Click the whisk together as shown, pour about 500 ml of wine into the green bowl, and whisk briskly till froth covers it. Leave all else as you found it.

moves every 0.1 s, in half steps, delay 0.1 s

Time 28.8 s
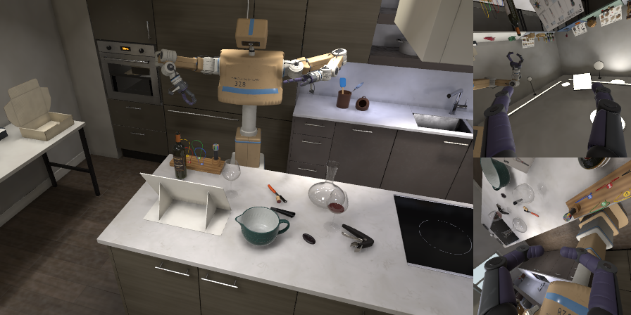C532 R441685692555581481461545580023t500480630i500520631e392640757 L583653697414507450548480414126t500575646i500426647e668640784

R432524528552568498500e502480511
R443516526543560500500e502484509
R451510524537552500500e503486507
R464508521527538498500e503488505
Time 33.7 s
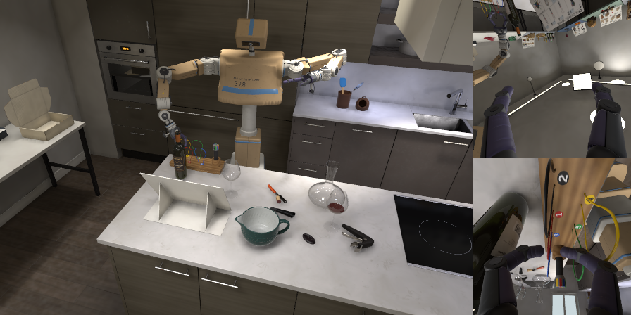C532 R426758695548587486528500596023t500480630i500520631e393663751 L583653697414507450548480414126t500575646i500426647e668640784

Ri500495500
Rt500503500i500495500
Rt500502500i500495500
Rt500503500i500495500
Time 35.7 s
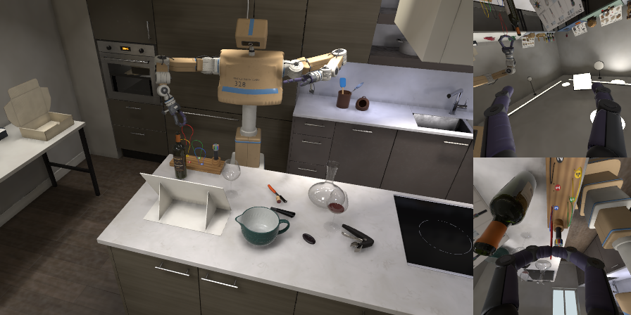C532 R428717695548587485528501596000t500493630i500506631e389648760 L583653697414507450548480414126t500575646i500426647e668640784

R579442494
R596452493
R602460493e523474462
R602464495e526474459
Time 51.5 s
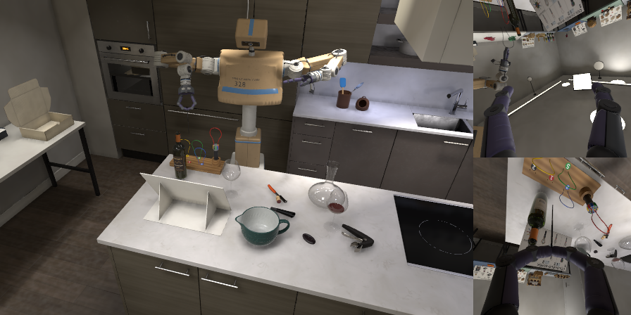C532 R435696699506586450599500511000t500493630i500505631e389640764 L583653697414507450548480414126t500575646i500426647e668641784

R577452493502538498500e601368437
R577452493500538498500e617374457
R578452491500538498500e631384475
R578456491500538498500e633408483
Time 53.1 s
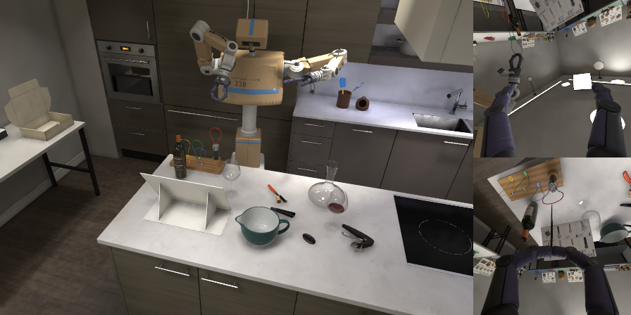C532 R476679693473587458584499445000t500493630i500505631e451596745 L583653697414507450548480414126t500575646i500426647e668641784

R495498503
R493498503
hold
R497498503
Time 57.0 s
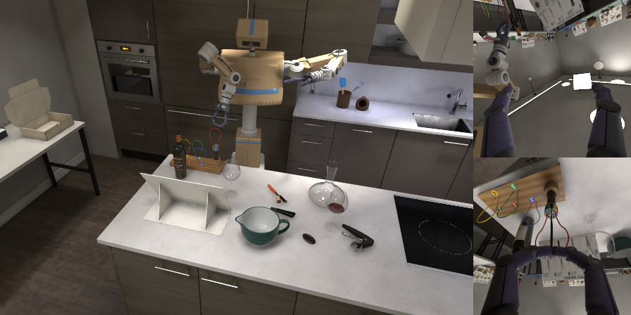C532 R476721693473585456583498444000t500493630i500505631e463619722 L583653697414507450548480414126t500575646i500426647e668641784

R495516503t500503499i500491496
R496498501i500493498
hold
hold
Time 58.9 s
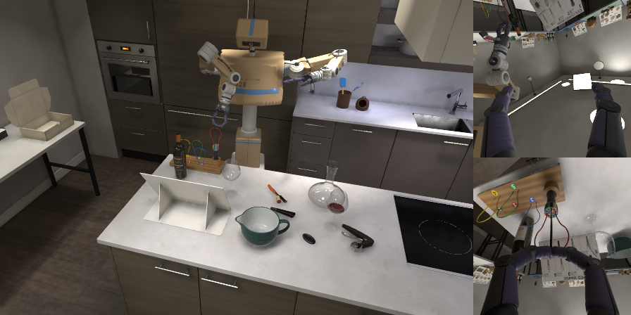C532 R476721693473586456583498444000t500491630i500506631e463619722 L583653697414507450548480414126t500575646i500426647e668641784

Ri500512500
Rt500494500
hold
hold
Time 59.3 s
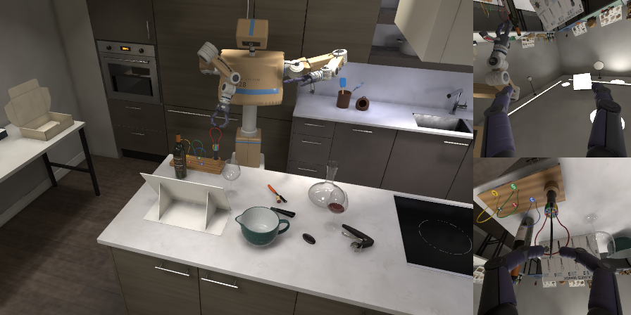C532 R476721693473586456583498444023t500480631i500519631e463619722 L583653697414507450548480414126t500575646i500426647e668641784

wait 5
R497498503
R497494505500498500500
R497480505500494500500
R497466505500488500500
R491458504500480500500
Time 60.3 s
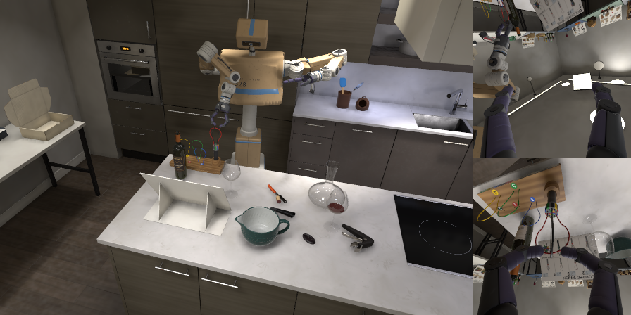C532 R476720693474586456584498446024t500479630i500520631e462618722 L583653697414507450548480414126t500575646i500426647e668641784

R483462504500474500500
R469476501500470500500
R457490498500468500500
R451496497500464500500
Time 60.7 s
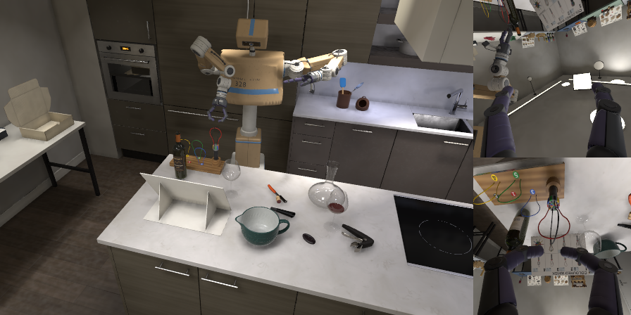C532 R473713693482586452593498462024t500479630i500520631e450612727 L583653697414507450548480414126t500575646i500426647e668641784

R449498497500462500500
R449500499500462502500e376540531
R449500499500462502500e371554542
R451502497500462500500e374564555
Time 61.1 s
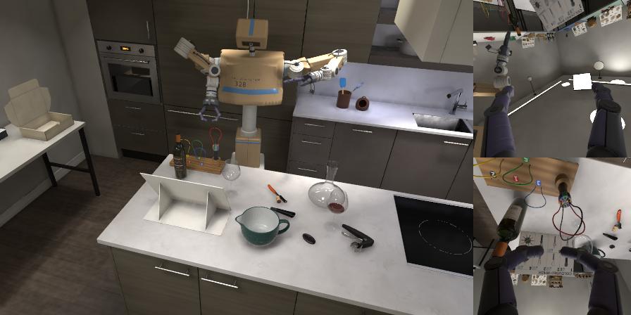C532 R463712692496586449599499489024t500479630i500520631e426617732 L583653697414507450548480414126t500575646i500426647e668641784

R454504496500462500500e387572562
R457510498500462502500e405572564
R467516501500462502500e431560558
R475524500500462502500e448554550
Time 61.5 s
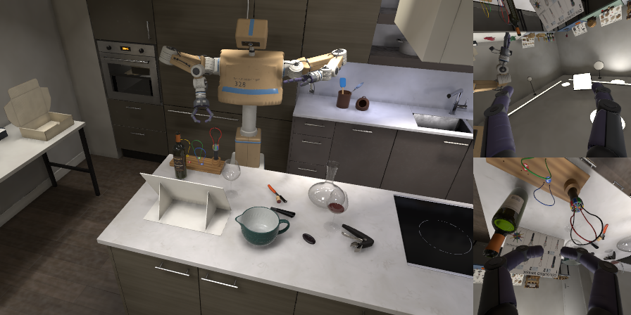C532 R454714691509586450599499517024t500479630i500520631e402631745 L583653697414507450548480414126t500575646i500426647e668641784

R482528500498462500500e462548542
R483530502500462500500e469546536
R485530503500462502500e478546526
R485530503500462502500e482534523
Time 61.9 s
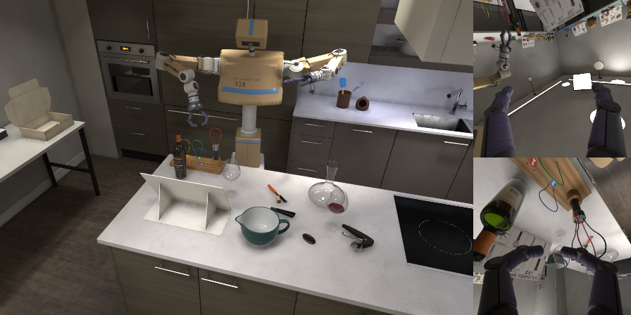C532 R450720691523586455590499544024t500479630i500520631e393642754 L583653697414507450548480414126t500575646i500426647e668641784

R483530502500462500500
R483530502500462500500
R483530502500462500500
R484528500500462500500
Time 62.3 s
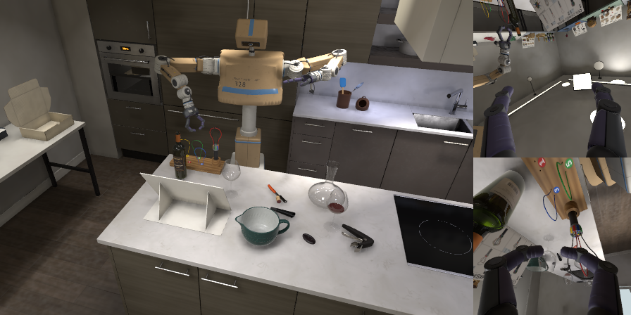C532 R447727691534586463574499567024t500479630i500520631e390648757 L583653697414507450548480414126t500575646i500426647e668641784

R484528500498462500500
R485530501498462502500
R485530503500462502500
R485530501500464500500
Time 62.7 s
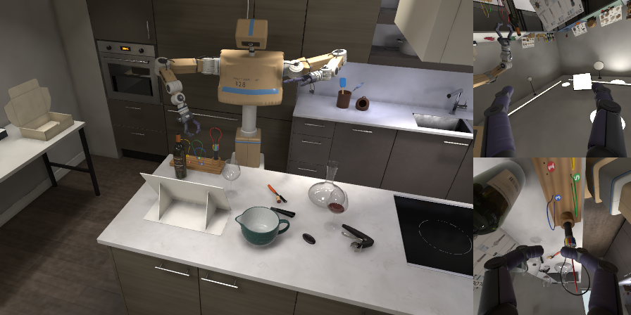C532 R444734691543586474552500585024t500479630i500520631e391651755 L583653697414507450548480414126t500575646i500426647e668641784

R487534501500466500500
R489536502500476502500
R493538503500484502500
R497528503e507522487
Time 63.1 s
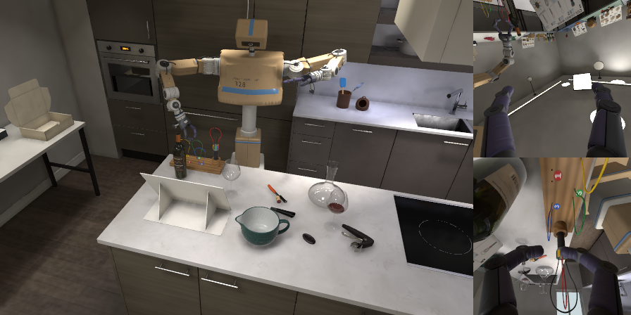C532 R441742691548587485530500595024t500479630i500520631e394653749 L583653697414507450548480414126t500575646i500426647e668641784

R499516504e501518496
R499508504e500514500
R500502502e498508498
R500500502500500500500e500508498
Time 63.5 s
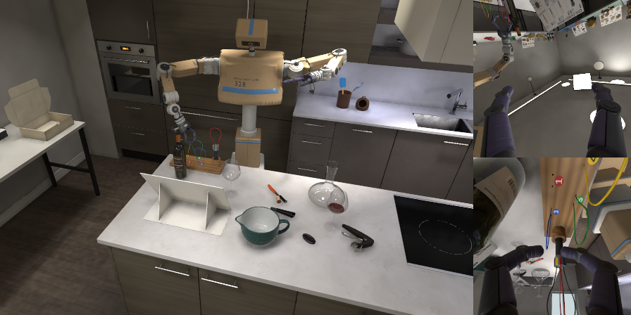C532 R441747691548587487527500596024t500479630i500520631e394656748 L583653697414507450548480414126t500575646i500426647e668640784

Re501502496
hold
hold
hold
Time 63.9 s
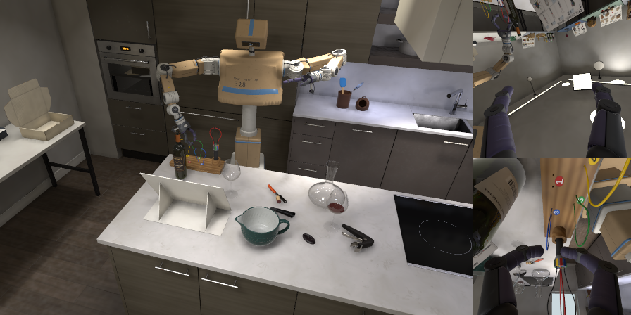C532 R441747691548587487527500596024t500479630i500520631e395657748 L583653697414507450548480414126t500575646i500426647e668641784

hold
hold
R502498502
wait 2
R502498502
R504502499
R507510495
R514518493
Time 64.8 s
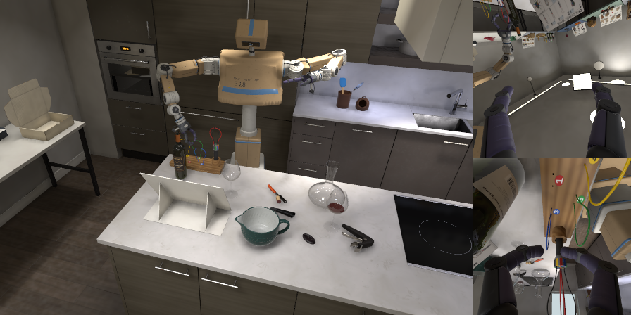C532 R441748691548587487527500596024t500479630i500520631e395657747 L583653697414507450548480414126t500575646i500426647e668641784

R519524490
R516526493
R515520499
R510514502
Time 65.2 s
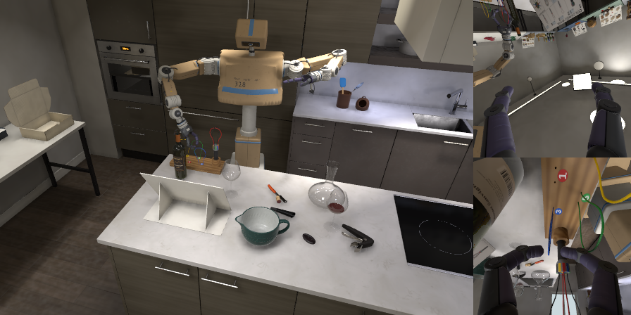C532 R445753689548587487527499596024t500479630i500520631e397660743 L583653697414507450548480414126t500575646i500426647e668641784

R505508503
hold
R501498504
Rt500506500i500495500
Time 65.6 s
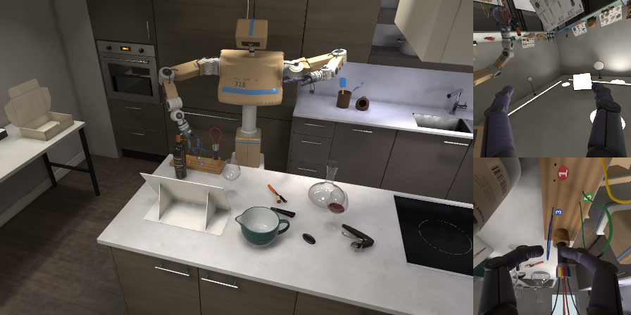C532 R446756689548587487527500596024t500479630i500520631e398661742 L583653697414507450548480414126t500575646i500426647e668641784

R500498502
Rt500505500i500495500
Rt500503500i500495500
Rt500502500i500495500
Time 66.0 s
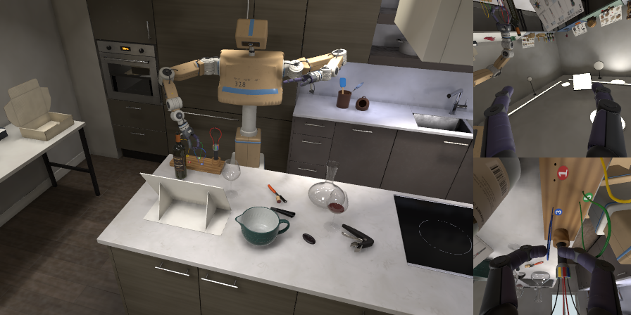C532 R446756689548587487527500596014t500485630i500516631e398662742 L583653697414507450548480414126t500575646i500426647e668641784

Rt500503500i500495500
Rt500503500i500495500
Rt500504500i500495500
Rt500504500i500495500
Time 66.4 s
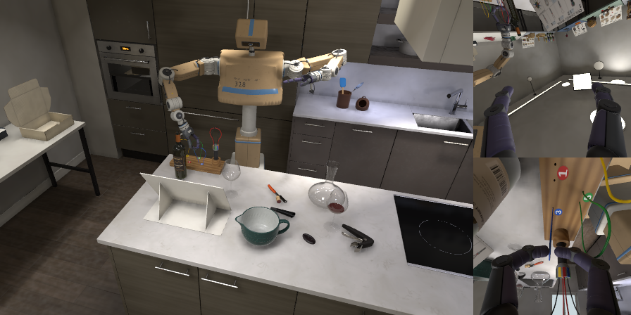C532 R446756689548587487527500596005t500488630i500510631e398662742 L583653697414507450548480414126t500575646i500426647e668641784

Rt500504500i500495500
R500496502t500504500
R500488502t500500499i500497498
R501476504t500502497i500495496
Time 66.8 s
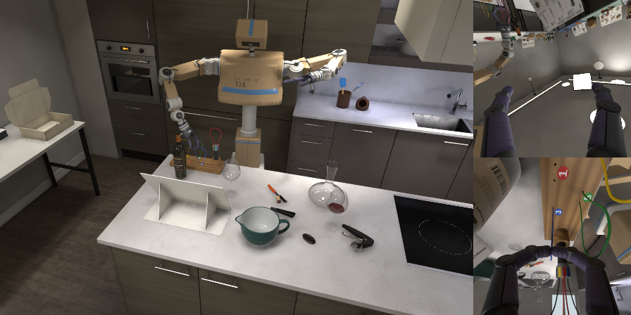C532 R446755689548587487527500596000t500492631i500506632e398661742 L583653697414507450548480414126t500575646i500426647e668641784

R501460504498502500500t500503497i500493496
R501446504t500505498
R503428505500508500500t500505498
R505412505502512498500t500506497i500492495
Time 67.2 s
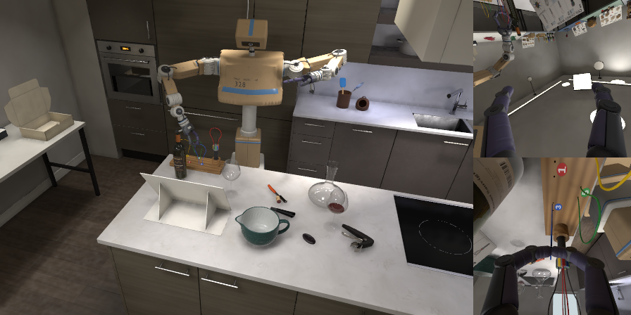C532 R446748689548587485528501596000t500492630i500505631e396658745 L583653697414507450548480414126t500575646i500426647e668641784

R507402506502516498500i500491494
R506402508500518500500t500506496i500490494
R507396506500520500500e492460525
R509396506502520498500e496458519
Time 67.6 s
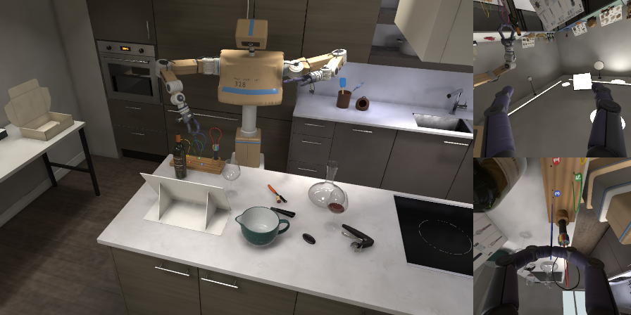C532 R447728690546586480539501592000t500492630i500505631e392651752 L583653697414507450548480414126t500575646i500426647e668641784

R513398507502520498500
R519398506500522500500
R527398508500522500500
R533400508502524500500
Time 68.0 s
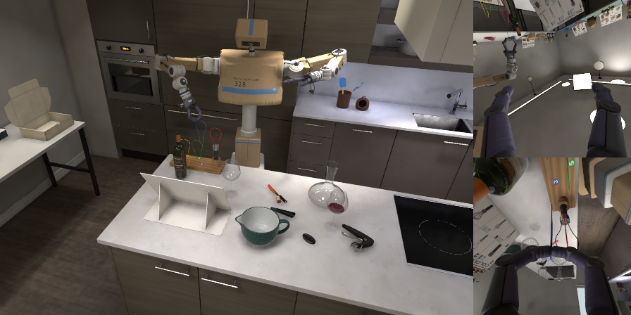C532 R450707690542586473553501585000t500492630i500505631e391643757 L583653697414507450548480414126t500575646i500426647e668641784

R535402508502524500500
R537404509502524498500e525442491
R539414509500522498500
R543428510500520500500i500489493
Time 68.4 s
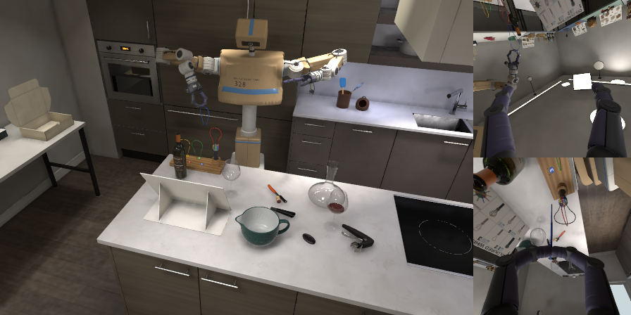C532 R457686692537587466568500573000t500492630i500505631e395632756 L583653697414507450548480414126t500575646i500426647e668641784

R551456510500516500500
R555482509500512500500
R546494506500508498500
R530500505500504498500
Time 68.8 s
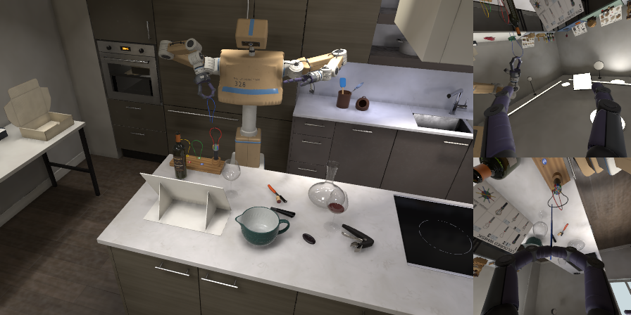C532 R467676693532587461577501564000t500492630i500505631e402623751 L583653697414507450548480414126t500575646i500426647e668641784

R516500504
hold
R499498504
hold
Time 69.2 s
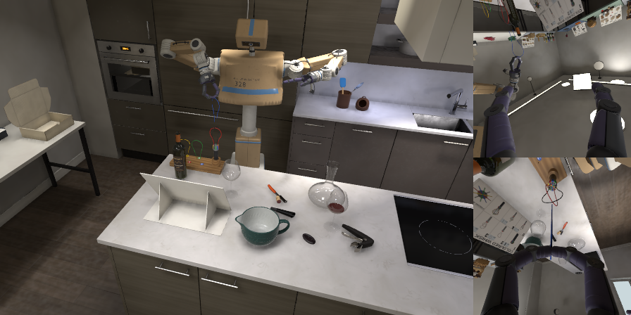C532 R472676693531587461578500562000t500492630i500505631e404622749 L583653697414507450548480414126t500575646i500426647e668641784

hold
R497502503500502500500
R497510503
R495524505500502498500
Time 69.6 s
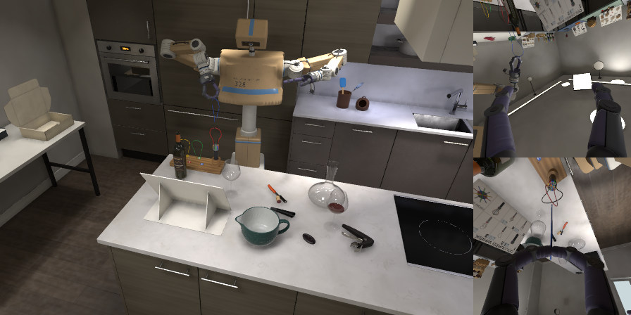C532 R472677693531587461579500562000t500492630i500505631e404622749 L583653697414507450548480414126t500575646i500426647e668641784

R493538505500502498500
R495552503500502498500
R497564503e492526490
R497570503
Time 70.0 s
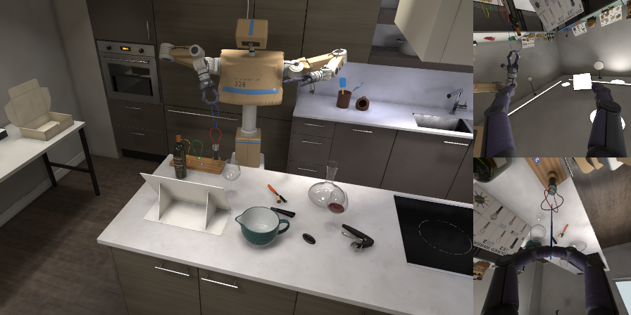C532 R471687693532586461579499561000t500492630i500505631e402626748 L583653697414507450548480414126t500575646i500426647e668641784

R497572503
R499572504
R499570504
R497562503
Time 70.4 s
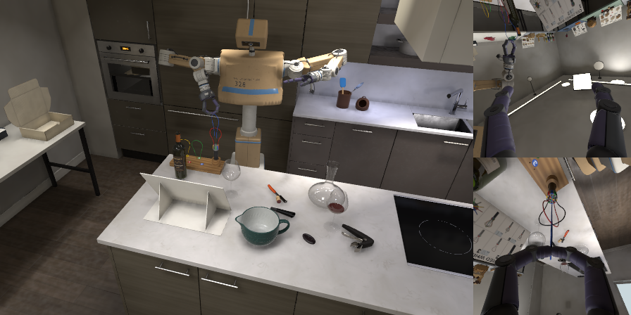C532 R471703693532586461579498561000t500492630i500505631e401634744 L583653697414507450548480414126t500575646i500426647e668641784

R497550503
R499532504
R499514504
R499506504
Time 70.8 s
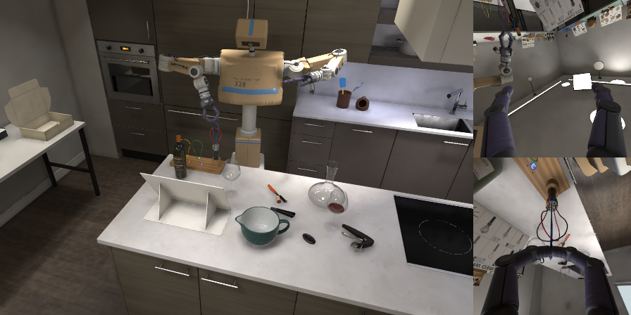C532 R471713693532586461579498561000t500492630i500505631e400640742 L583653697414507450548480414126t500575646i500426647e668641784

hold
hold
R498498502
hold
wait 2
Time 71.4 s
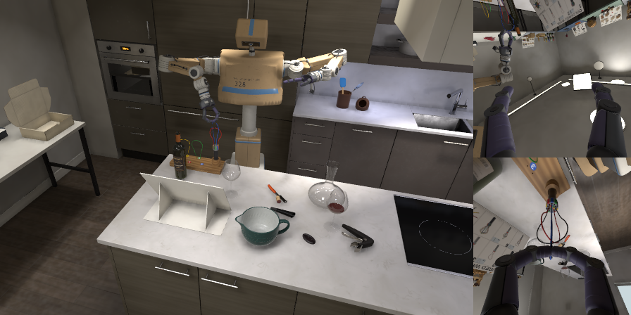C532 R471713693532586461579498561000t500492630i500505631e400641742 L583653697414507450548480414126t500575646i500426647e668641784

R500500502
R500502502
R500506502500498498500
R500508502
R498508502
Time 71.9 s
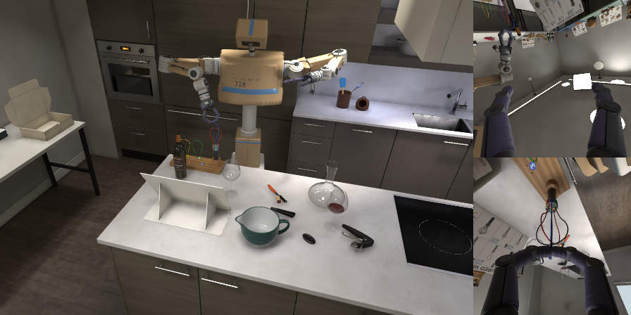C532 R471715693533586461579498561000t500492630i500505631e400642742 L583653697414507450548480414126t500575646i500426647e668641784

R497508503
R499508504
R500508502
R500510502
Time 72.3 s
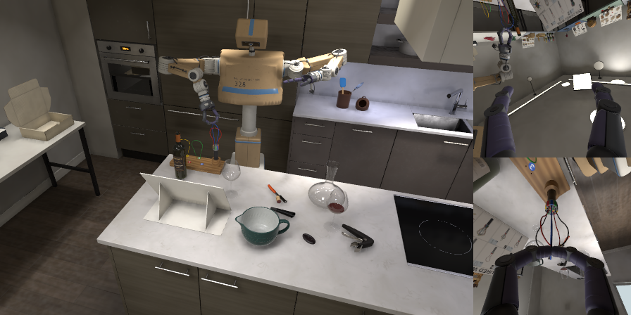C532 R471717693533586461579498562000t500492630i500505631e400644742 L583653697414507450548480414126t500575646i500426647e668641784

R499508504
R499508504
R498510502
R498510502
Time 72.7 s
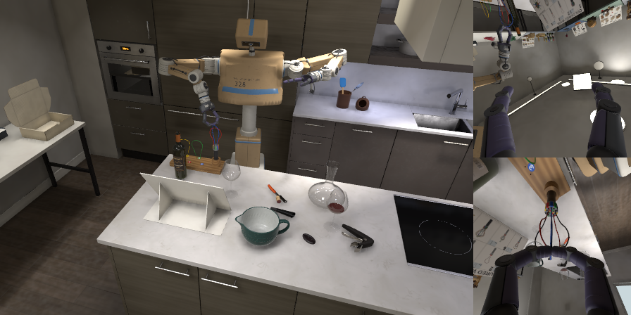C532 R471719693533586461579498562000t500492630i500505631e400645741 L583653697414507450548480414126t500575646i500426647e668641784

R497512503
R497514503e503502497
R497518503
Rt500504499i500492497
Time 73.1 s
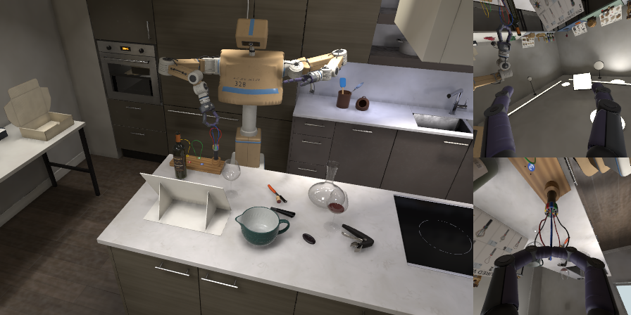C532 R471720693533586461579498561000t500492629i500505630e400645741 L583653697414507450548480414126t500575646i500426647e668641784

R498498502500500500500i500494498
hold
hold
Rt500504498i500492496
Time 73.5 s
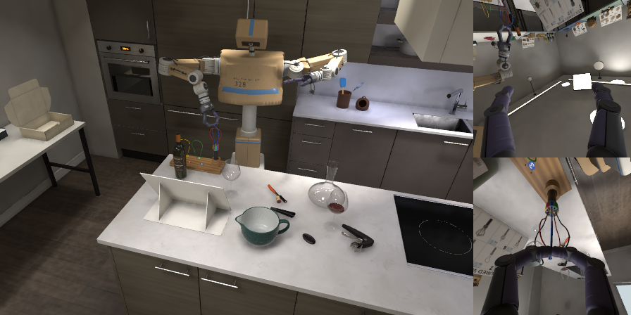C532 R471720692533586460579498561000t500492630i500505630e400645741 L583653696414507450548480414126t500575646i500426647e668641784

hold
Rt500505497i500491495
hold
R498498502t500506496i500489494
hold
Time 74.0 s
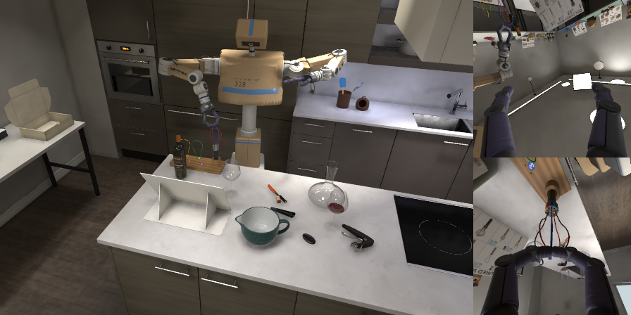C532 R471720693533586460579498562000t500492630i500505630e400645741 L583653697414507450548480414126t500575646i500426647e668641784

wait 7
Rt500503498i500495497
Rt500499500i500501500
Rt500497500i500503500
Rt500495500i500505500
Rt500489500i500512500
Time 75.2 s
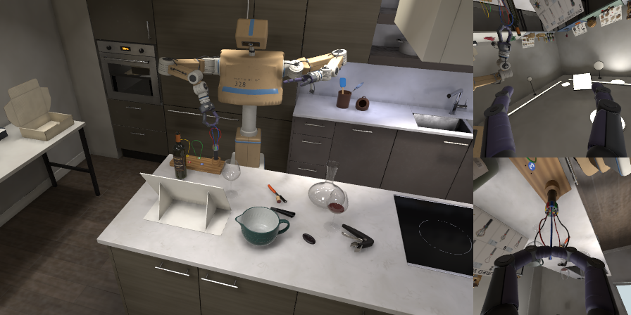C532 R471720693533586461579498561000t500491630i500506631e400645741 L583653697414507450548480414126t500575646i500426647e668641784

Rt500489500i500514500
Rt500493500i500510500
hold
hold
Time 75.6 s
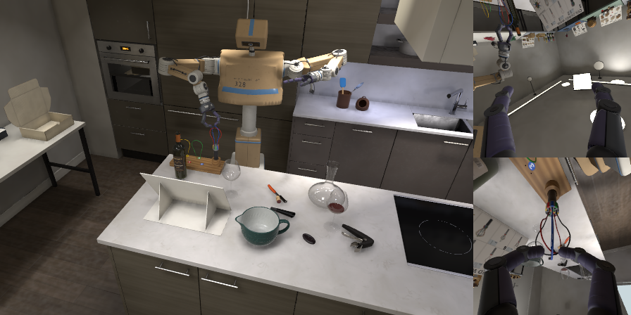C532 R471720693533586460579498561022t500480630i500518631e400645741 L583653697414507450548480414126t500575646i500426647e668641784

hold
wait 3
R499498506
R499492506502498500500
R497480505
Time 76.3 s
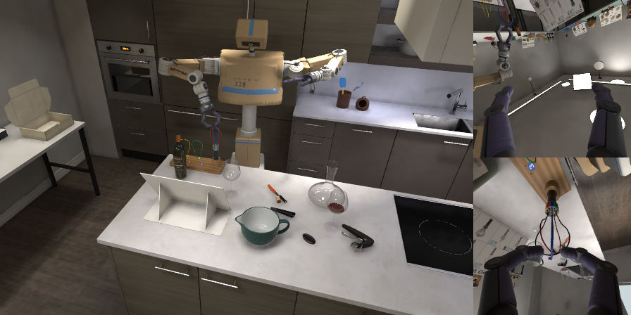C532 R471720693533586461579498562024t500479630i500520631e400645742 L583653697414507450548480414126t500575646i500426647e668641784

R493466505500496502500
R486460507498490502500
R471464512500484500500
R445478518500478500500
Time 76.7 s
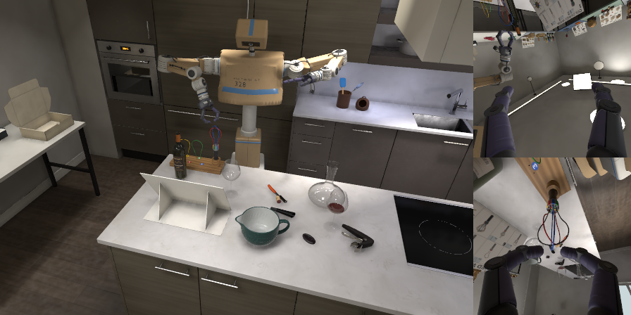C532 R469713694534586462575499566024t500479630i500520631e398642744 L583653697414507450548480414126t500575646i500426647e668641784

R425496524500472500500
R414514527500470502500
R413528531500472502500
R414542534500474502500
